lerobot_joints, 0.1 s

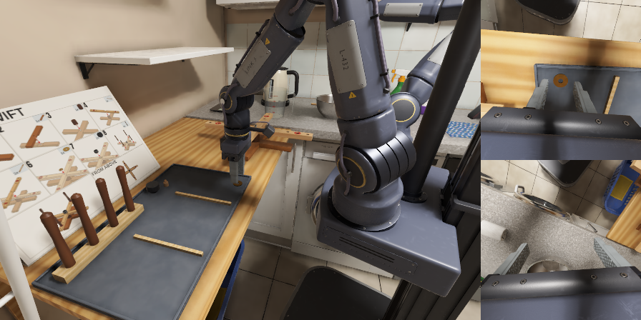R joints -17 -24 -22 106 -29 94 40, 240 -377 256, 0 0 -100, 72 70 0, 110. L joints -28 23 -31 118 -12 42 23, 387 217 39, 0 0 -100, -26 97 0, 42. Torso joints 530. Base. Camera 30 700 401, 52 -72 -46, -81 -58 -1
{"right_j1.pos": -16.9, "right_j2.pos": -23.9, "right_j3.pos": -21.7, "right_j4.pos": 106.5, "right_j5.pos": -29.0, "right_j6.pos": 94.0, "right_j7.pos": 40.1, "right_grip.pos": 100, "left_j1.pos": -28.1, "left_j2.pos": 23.4, "left_j3.pos": -31.2, "left_j4.pos": 117.9, "left_j5.pos": -12.1, "left_j6.pos": 42.0, "left_j7.pos": 23.3, "left_grip.pos": 38, "t1.pos": 530.0, "forward.pos": 0.0, "left.pos": 0.0, "turn_left.pos": 0.0}

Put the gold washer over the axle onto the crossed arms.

{"right_j1.pos": -16.9, "right_j2.pos": -23.9, "right_j3.pos": -21.7, "right_j4.pos": 106.5, "right_j5.pos": -29.0, "right_j6.pos": 94.0, "right_j7.pos": 40.1, "right_grip.pos": 100, "left_j1.pos": -28.2, "left_j2.pos": 23.5, "left_j3.pos": -31.1, "left_j4.pos": 117.8, "left_j5.pos": -12.1, "left_j6.pos": 42.0, "left_j7.pos": 23.5, "left_grip.pos": 38, "t1.pos": 530.0, "forward.pos": 0.0, "left.pos": -0.1, "turn_left.pos": 0.0}
